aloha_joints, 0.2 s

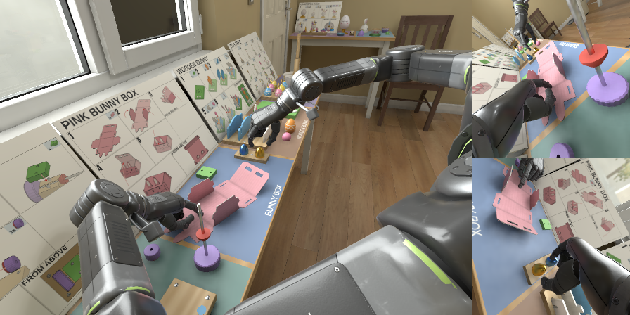R joints 91 41 -90 101 62 -44 7, 581 -82 62, 25 -5 -97, 52 85 9, 26, tips 15 18 124, 15 75 125, 6 44 74, -10 40 66, -21 39 59. L joints 57 53 -46 79 107 -72 -72, 530 281 0, 2 -14 -99, -17 98 -14, 0, tips 33 -78 95, 29 -110 121, 5 -41 64, -10 -38 59, -22 -38 54. Torso joints 157. Base. Camera 127 475 473, 60 -59 -54, -72 -70 -4
[0.992, 0.925, -0.804, 1.372, 1.864, -1.263, -1.251, 0.00, 0.033, -0.078, 0.095, 0.029, -0.110, 0.121, 0.005, -0.041, 0.064, -0.010, -0.038, 0.059, -0.022, -0.038, 0.054, 1.588, 0.710, -1.568, 1.762, 1.083, -0.764, 0.124, 0.27, 0.015, 0.018, 0.124, 0.015, 0.075, 0.125, 0.006, 0.044, 0.074, -0.010, 0.040, 0.066, -0.021, 0.039, 0.059, 0.157, 0.000, 0.000, 0.000]

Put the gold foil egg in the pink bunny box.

[0.995, 0.922, -0.824, 1.381, 1.827, -1.258, -1.235, 0.01, 0.033, -0.078, 0.095, 0.029, -0.103, 0.124, 0.005, -0.041, 0.064, -0.010, -0.038, 0.059, -0.022, -0.038, 0.054, 1.551, 0.702, -1.574, 1.745, 1.043, -0.736, 0.130, 0.27, 0.014, 0.018, 0.124, 0.015, 0.075, 0.125, 0.006, 0.044, 0.074, -0.010, 0.040, 0.066, -0.021, 0.039, 0.059, 0.156, 0.000, 0.000, 0.000]
